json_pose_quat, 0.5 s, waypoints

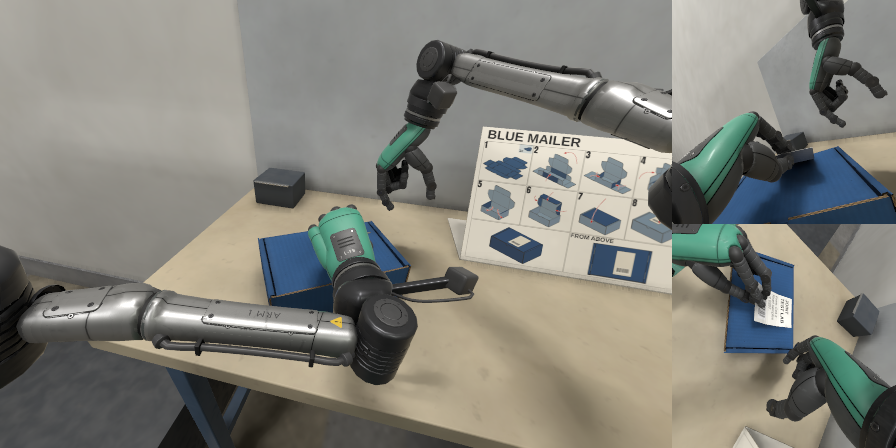R 643 -237 157, -15 -41 -90, 34 83 -44, 41, tips 15 8 124, 15 85 126, 6 44 74, -10 41 66, -22 39 59. L 579 -106 127, 79 -14 -60, -61 -25 -75, 0, tips 15 -39 123, 24 -49 125, 6 -53 124, -10 -41 59, -22 -40 53. Base. Camera 224 -16 377, 83 -16 -53, -16 -99 5
{"right": {"position": [0.643, -0.237, 0.157], "rotation": [0.037, -0.186, -0.956, 0.222], "gripper": 0.041, "thumb": [0.015, 0.008, 0.124], "index": [0.015, 0.085, 0.126], "middle": [0.006, 0.044, 0.074], "ring": [-0.010, 0.041, 0.066], "little": [-0.022, 0.039, 0.059]}, "left": {"position": [0.579, -0.106, 0.127], "rotation": [0.220, -0.689, 0.570, -0.390], "gripper": 0.000, "thumb": [0.015, -0.039, 0.123], "index": [0.024, -0.049, 0.125], "middle": [0.006, -0.053, 0.124], "ring": [-0.010, -0.041, 0.059], "little": [-0.022, -0.040, 0.053]}, "base": [0.000, 0.000, 0.000]}

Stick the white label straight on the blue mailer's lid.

{"right": {"rotation": [0.038, -0.186, -0.956, 0.222], "ring": [-0.010, 0.041, 0.065], "little": [-0.021, 0.039, 0.059]}, "left": {"position": [0.565, -0.108, 0.106], "rotation": [0.220, -0.690, 0.570, -0.389], "thumb": [0.016, -0.044, 0.122], "index": [0.024, -0.048, 0.125], "middle": [0.006, -0.051, 0.124]}}
